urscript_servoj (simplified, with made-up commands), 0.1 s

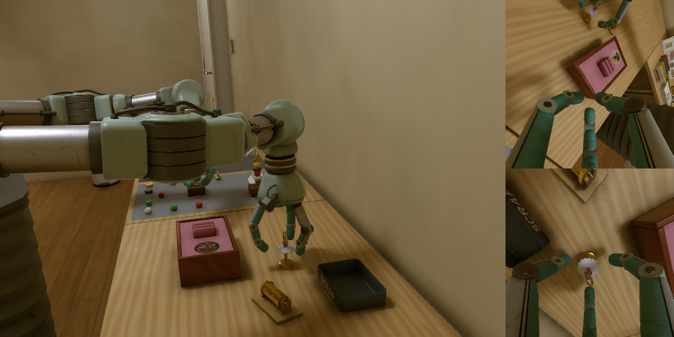R joints 85 24 -91 55 -124 102 79, 644 -218 54, 0 0 -100, -18 98 0, 65, tips 0 -41 147, 35 20 146, -35 20 146. L joints 79 22 -72 61 -98 102 -106, 577 40 138, -23 -63 -74, -26 -70 67, 21, tips 0 18 147, 16 -10 147, -16 -9 147. Torso joints 325. Camera 186 -919 453, 47 84 -28, 86 -51 -6
right: servoj([1.4854, 0.4151, -1.5837, 0.9602, -2.1655, 1.7821, 1.3832])
right: rq_move(138)
right: set_thumb([0.000, -0.041, 0.147])
right: set_index([0.035, 0.020, 0.146])
right: set_middle([-0.035, 0.020, 0.146])
left: servoj([1.3789, 0.3843, -1.2509, 1.0571, -1.7040, 1.7872, -1.8423])
left: rq_move(218)
left: set_thumb([0.000, 0.018, 0.147])
left: set_index([0.016, -0.010, 0.147])
left: set_middle([-0.016, -0.009, 0.147])
set_torso([0.325])

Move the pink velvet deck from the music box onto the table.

right: servoj([1.5882, 0.4440, -1.6017, 1.0924, -2.1498, 1.8803, 1.3762])
right: rq_move(137)
right: set_index([0.036, 0.020, 0.146])
right: set_middle([-0.036, 0.020, 0.146])
left: set_thumb([0.000, 0.018, 0.146])
